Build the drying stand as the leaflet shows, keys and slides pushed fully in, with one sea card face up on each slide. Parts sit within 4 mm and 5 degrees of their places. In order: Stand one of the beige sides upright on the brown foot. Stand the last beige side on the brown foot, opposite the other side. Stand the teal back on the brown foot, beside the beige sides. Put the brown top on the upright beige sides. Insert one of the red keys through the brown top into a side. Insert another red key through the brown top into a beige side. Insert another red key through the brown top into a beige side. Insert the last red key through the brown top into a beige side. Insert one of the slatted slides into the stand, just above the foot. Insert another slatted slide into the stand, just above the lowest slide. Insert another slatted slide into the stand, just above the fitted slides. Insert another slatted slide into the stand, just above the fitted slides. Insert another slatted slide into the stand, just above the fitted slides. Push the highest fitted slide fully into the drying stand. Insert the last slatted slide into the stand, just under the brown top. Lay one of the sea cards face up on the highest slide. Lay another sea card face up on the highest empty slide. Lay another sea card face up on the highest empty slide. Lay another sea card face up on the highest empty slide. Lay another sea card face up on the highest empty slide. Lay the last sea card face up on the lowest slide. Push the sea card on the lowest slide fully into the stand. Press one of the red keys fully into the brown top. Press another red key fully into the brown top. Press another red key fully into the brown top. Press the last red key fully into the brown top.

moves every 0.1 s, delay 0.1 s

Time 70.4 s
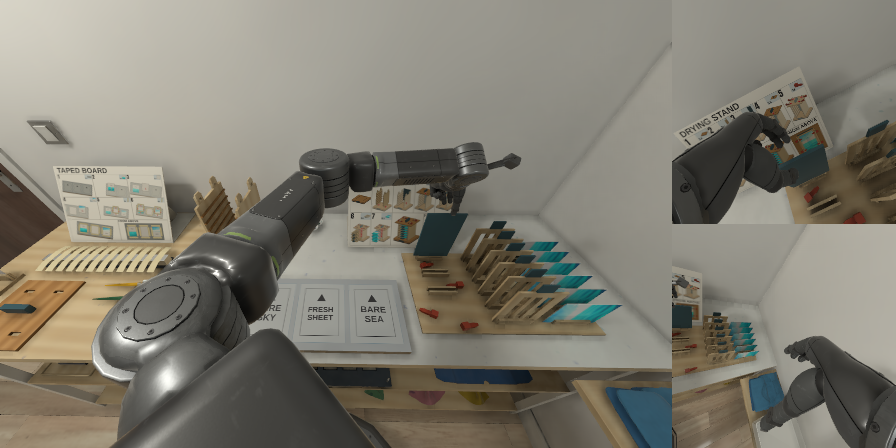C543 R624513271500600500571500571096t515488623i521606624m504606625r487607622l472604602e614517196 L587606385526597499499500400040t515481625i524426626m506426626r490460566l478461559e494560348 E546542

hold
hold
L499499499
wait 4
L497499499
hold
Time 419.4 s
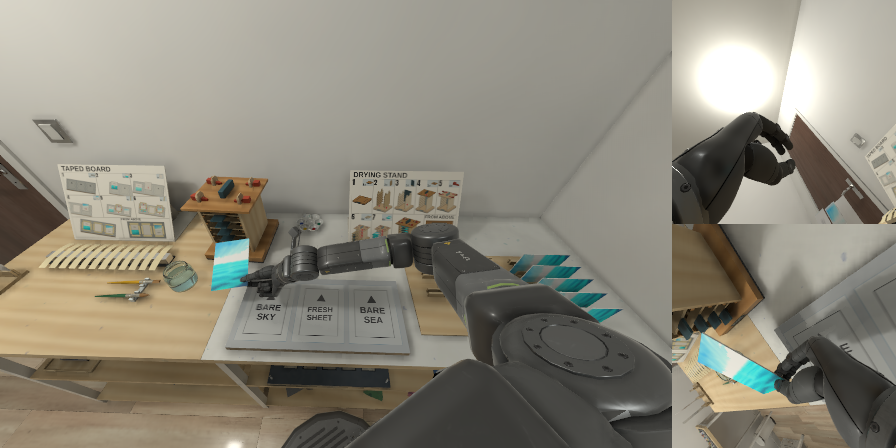C543 R435641343401512491509594533000t515540624i523551625m506553625r490543556l478542551e555595333 L331620262436500577488599490013t515467624i524439626m506439625r490460566l478461560e424633188 E471542

R479476491489509503500
R472468493487510503500
R469463496485510504500i499492497
R472463501486509504500
R477468505487507503500e477489504
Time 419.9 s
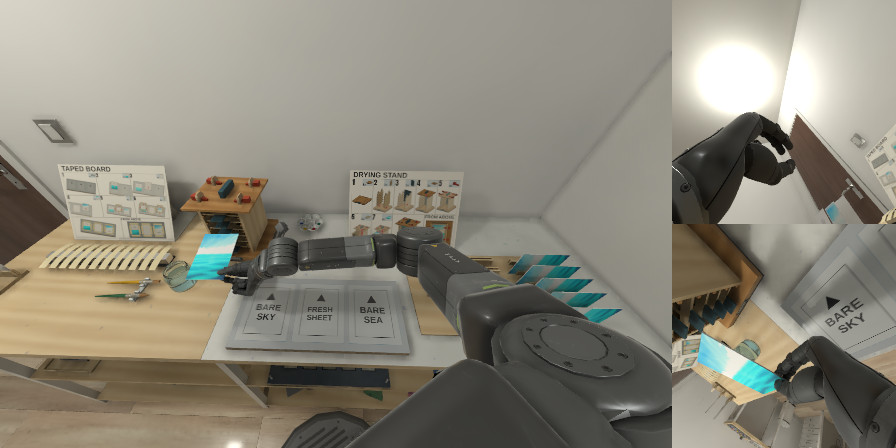C542 R421626340400506505506599509000t515540624i524551626m506553625r490543556l478542551e543595333 L331620262436500577488599490013t515467624i524439626m506439625r490460566l478461560e424633188 E471542

R484476507491505503500
R492485508494503502500
R498493511
R501496515
R502499511
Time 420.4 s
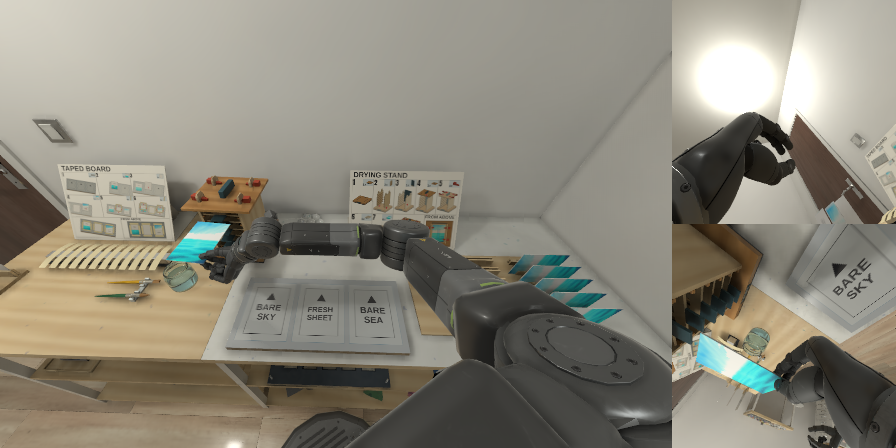C542 R415618344401504511504600496000t515540624i525551626m506553625r490543556l478542551e538592334 L331620262436500577488599490013t515467624i524439626m506439625r490460566l478461560e424633188 E471542

R502499505500500500500
hold
hold
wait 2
R502500499
hold
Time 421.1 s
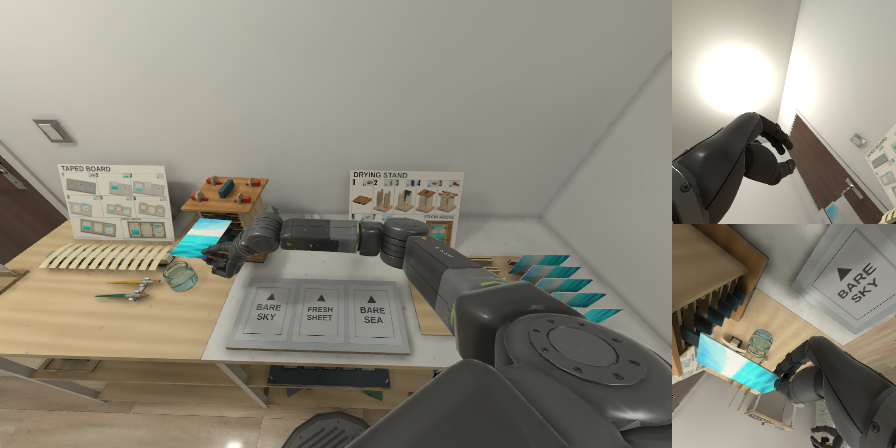C542 R415617347401504511504600496000t515540624i525551626m506553625r490543556l478542551e538591334 L331620262436500577488599490013t515467624i524439626m506439625r490460566l478461560e424633188 E471542

hold
hold
Rt503514495l501499502
hold
hold
Rl501499501
hold
Rl501499501
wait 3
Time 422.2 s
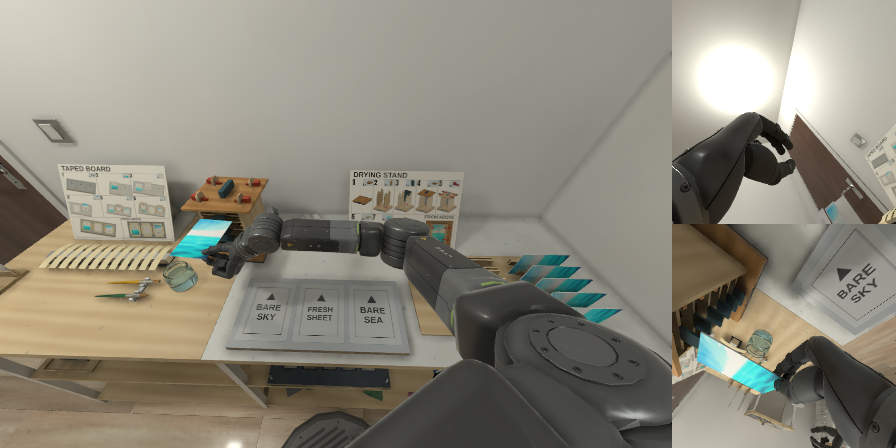C543 R415618347401504511504600496000t516540624i525551626m506553625r490543557l479540553e538591334 L331620262436500577488599490013t515467624i524439626m506439625r490460566l478461560e424633188 E471542

R501498502499498501500
R500497504498496501500
R500497510
R501498514499498501500
R502499521
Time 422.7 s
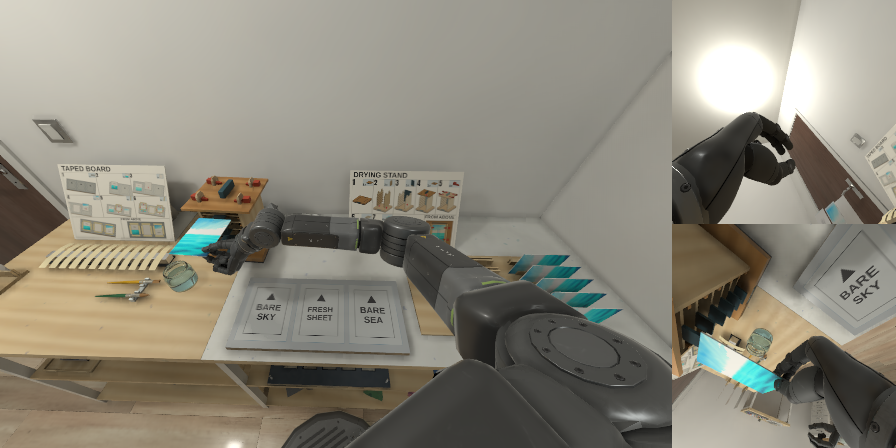C543 R415617350400504508503600494000t516540624i525551626m506553625r490543557l479540553e538590335 L331620262436500577488599490013t515467624i524439626m506439625r490460566l478461560e424633188 E471542

R504499528500499500500
R504499532
R504499535
R504501537
R504502539
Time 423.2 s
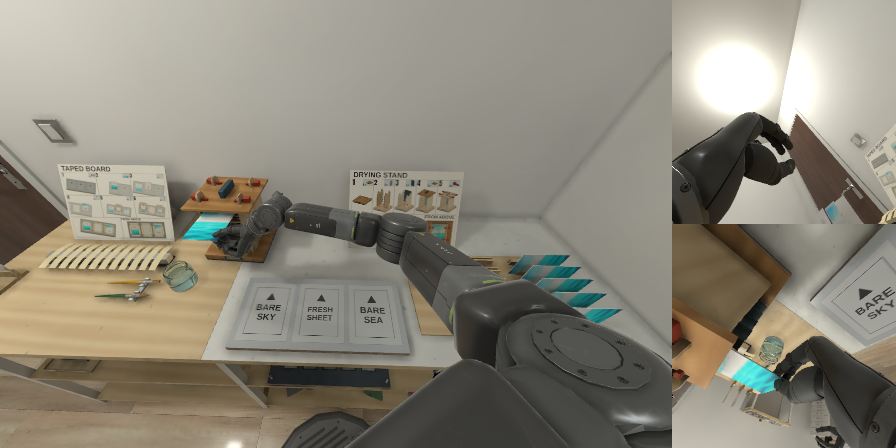C543 R416617365400504506503600494000t516540624i525551626m506553625r490543557l479540553e536589335 L331620262436500577488599490013t515467624i524439626m506439625r490460566l478461560e424633188 E471542

R504504533501501502500
R503504523501501504500
R503503511
hold
hold
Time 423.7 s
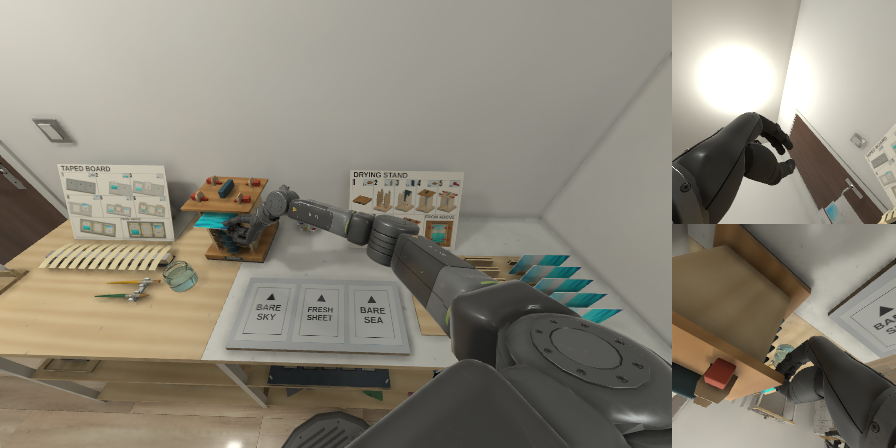C543 R417619377400500507500600495000t516540624i525551626m506553625r490543557l479540553e531589334 L331620262436500577488599490013t515467624i524439626m506439625r490460566l478461560e424633188 E471542

hold
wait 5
R501497500
hold
hold
hold
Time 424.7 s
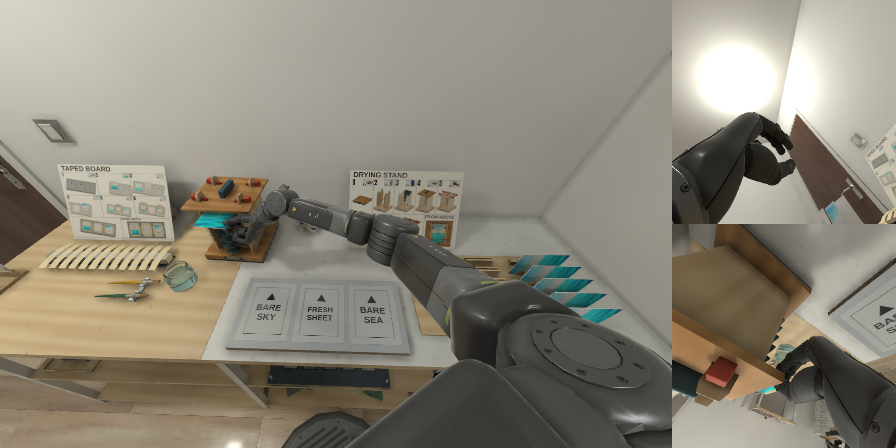C543 R416619377400500507500600495000t516540624i525551626m506553625r490543557l479540553e531589334 L331620262436500577488599490013t515467624i524439626m506439625r490460566l478461560e424633188 E471542

R502500500t502511496i498494497m500496498l500499501
R502501500t501504499i499498499m500499499
Rt500499500i500501500m500501500l500501500
Ri500501500m500501500l500501500
Rt500498500i500502500m500502500
Rt500498500i500502500m500503500
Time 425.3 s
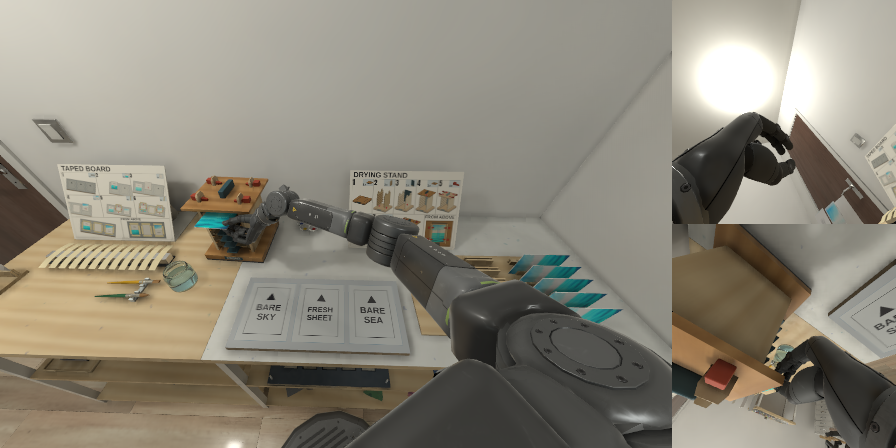C543 R417620377400500507500600495000t516538625i525553626m507554625r490543556l478540553e531589334 L331620262436500577488599490013t515467624i524439626m506439625r490460566l478461560e424633188 E471542

Rt500494500i500507500m500506500r500499501l501500501
Rt500495500i500507500r500500503l501499503
Rt500497500i499506500r500498506l501499504
Ri499502500r500499503
R502499499r500497504l500501503
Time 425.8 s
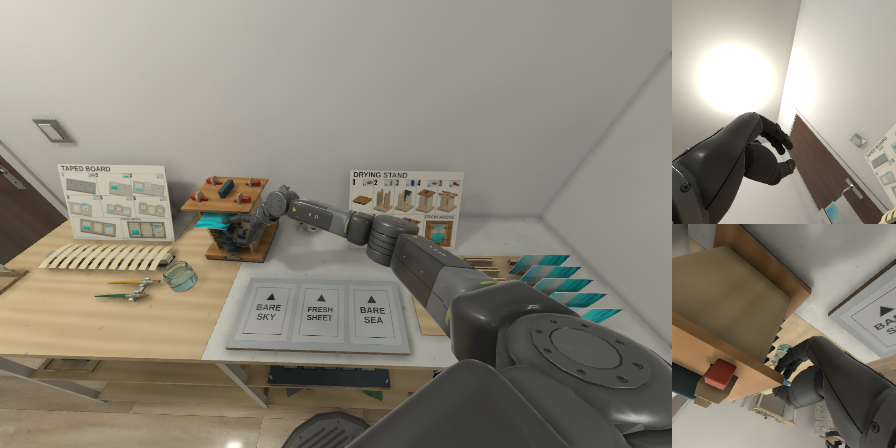C543 R416620377400500507500600495013t515533624i525560626m507560625r490542559l479539556e531589334 L331620262436500577488599490013t515467624i524439626m506439625r490460566l478461560e424633188 E471542

R505499495r500498503l500500502
R509499490
R514499485r500500502l501500501
R517499483
R516499484r500501502
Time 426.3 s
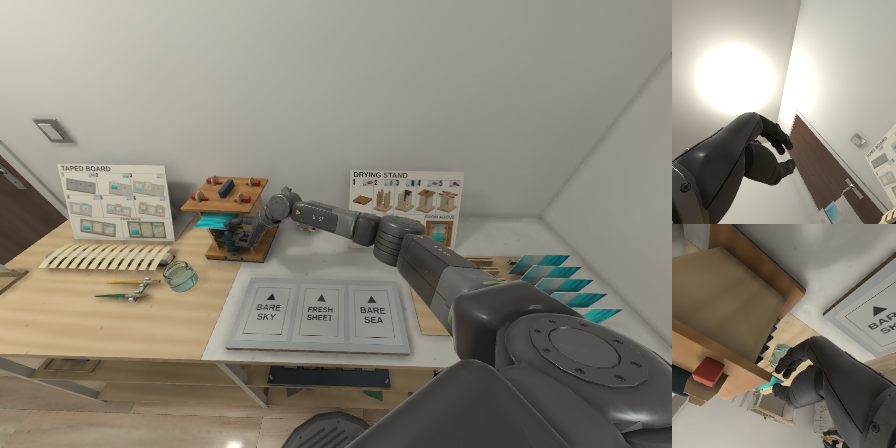C543 R419620374400500507500600495013t516533625i524560626m507560625r490539564l478539559e536590334 L331620262436500577488599490013t515467624i524439626m506439625r490460566l478461560e424633188 E471542

R512499487
R506499493
hold
hold
hold
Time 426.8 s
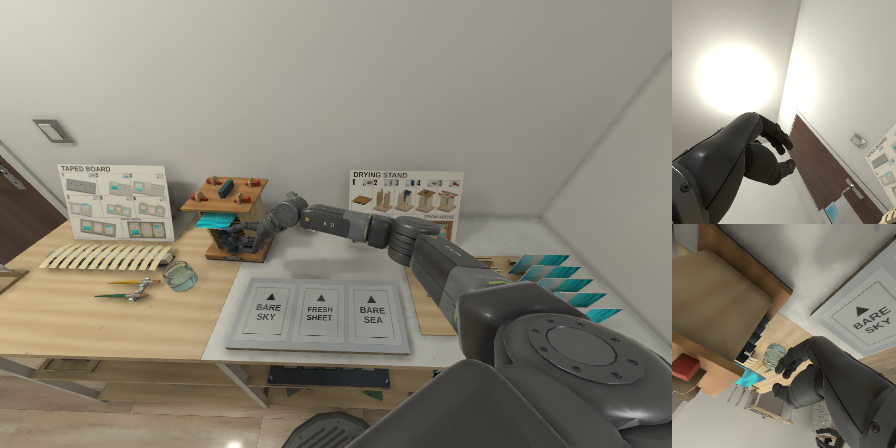C543 R424620369400500507500600495013t516533625i524560626m507560625r490540566l479539559e543591335 L331620262436500577488599490013t515467624i524439626m506439625r490460566l478461560e424633188 E471542

hold
R502498499 B498497498
B493486492
B486472485
R507498501 B479460478
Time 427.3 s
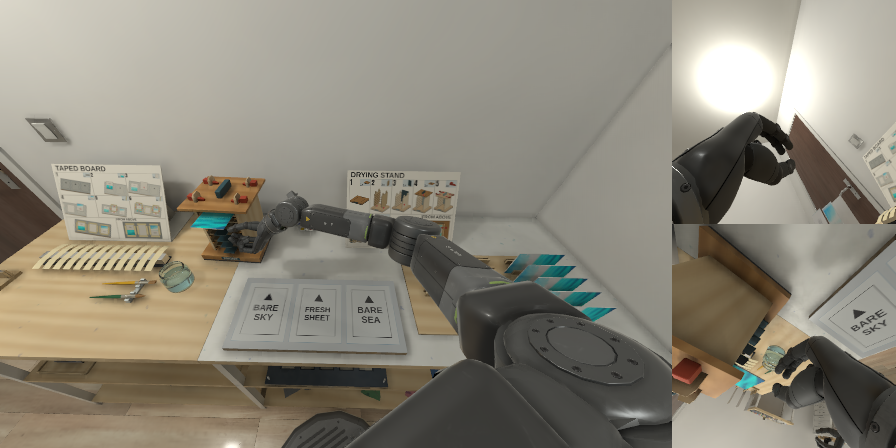C542 R425620369400501507500600495013t516533625i524560626m507560625r490540566l479539559e544591335 L332621262436500577489599490013t515467624i524439626m506439625r490460566l478461560e426633188 E471542

B474452473
B473449471
B475452473
B479460477
B485473484
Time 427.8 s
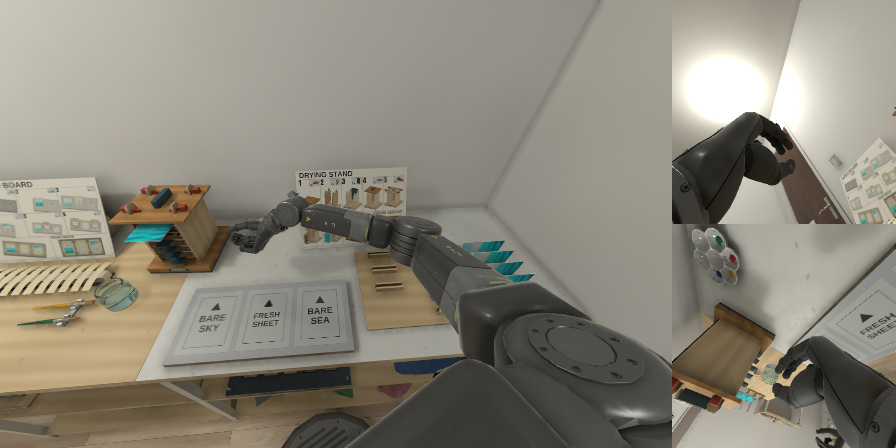C543 R423619369400500507499600495013t516533625i524560626m507560625r490540566l479539559e540591335 L330619262436500577487599490013t515467624i524439626m506439625r490460566l478461560e422633188 E471542

B493487492
B496490495
B494481490
B488466482
B483454476
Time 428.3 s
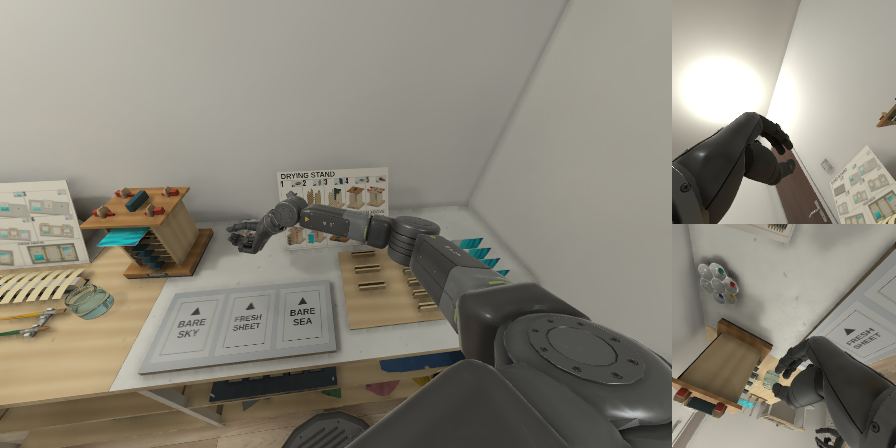C542 R425620369400501507501600495013t516533625i524560626m507560625r490540566l479539559e544591336 L332622262436501577489599490013t515467624i524439626m506439625r490460566l478461560e426633188 E471542

B480447473
B480446473
B482451476
B486462481
B492477487
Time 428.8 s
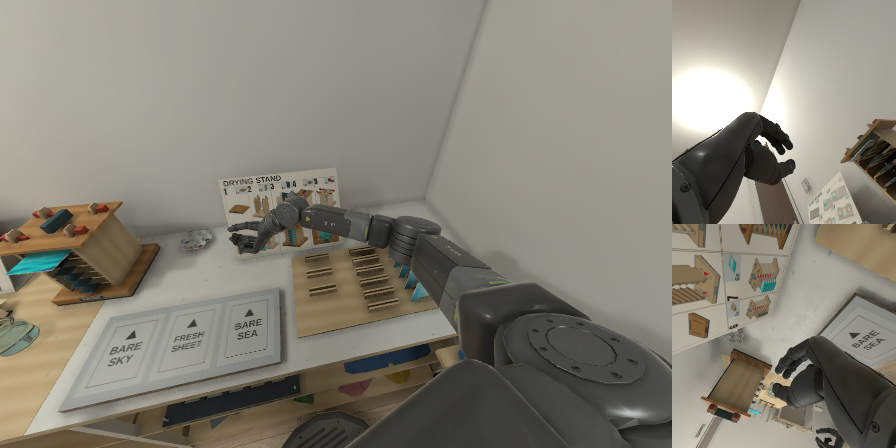C543 R423619369400499507499600495013t516533625i524560626m507560625r490540566l479539559e538591334 L330619262436500577488599490013t515467624i524439626m506439625r490460566l478461560e420633187 E471542

B497491494
hold
hold
hold
hold
